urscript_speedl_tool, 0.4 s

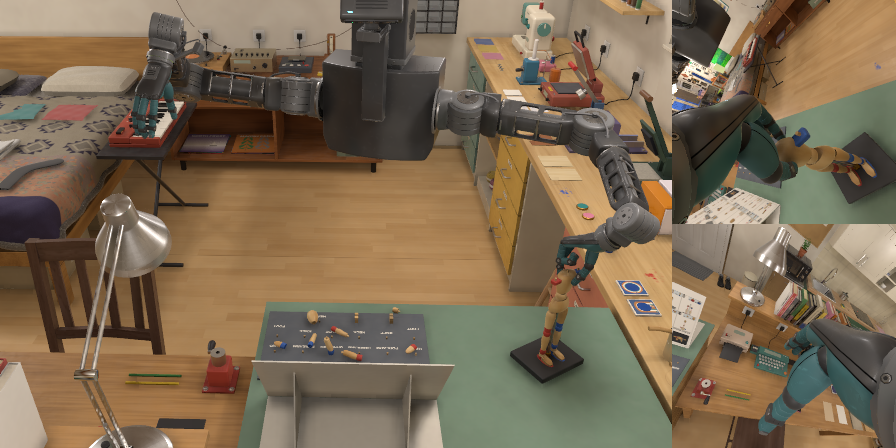R -419 576 1406, 0 100 0, -28 0 -96, 96, tips 15 -12 123, 21 106 124, 4 106 125, -13 107 122. L 563 903 1235, -26 95 -15, 50 0 -87, 17, tips 15 -25 124, 15 -69 125, 7 -45 65, -10 -42 57. Base. Camera 1186, 0 52 85, 100 0 0

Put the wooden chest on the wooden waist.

speedl(in_tool([0.000, 0.000, 0.000, 0.00, 0.00, 0.00]), a=5) # right
rq_move(0) # right
set_thumb([0.000, 0.000, 0.000]) # right
set_index([0.000, 0.000, 0.000]) # right
set_middle([0.000, 0.000, 0.000]) # right
set_ring([0.000, 0.000, 0.000]) # right
speedl(in_tool([0.006, -0.005, 0.001, -0.01, -0.02, 0.03]), a=5) # left
rq_move(249) # left
set_thumb([0.000, 0.000, 0.000]) # left
set_index([0.000, 0.000, 0.000]) # left
set_middle([0.000, 0.000, 0.000]) # left
set_ring([0.000, 0.000, 0.000]) # left
set_base([0.000, 0.000, 0.000])
